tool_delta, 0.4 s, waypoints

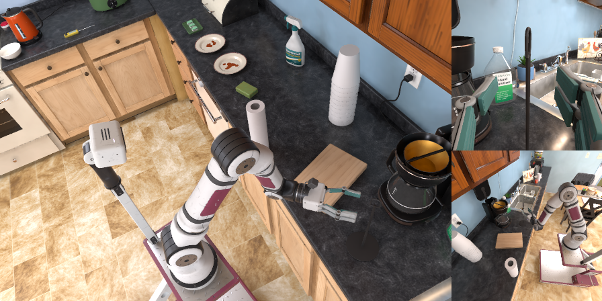R 234 1020 570, 93 0 -37, -37 0 -93, 70. Camera 1282, -12 77 63, 99 16 0

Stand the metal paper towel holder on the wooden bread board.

R421501574501499500500
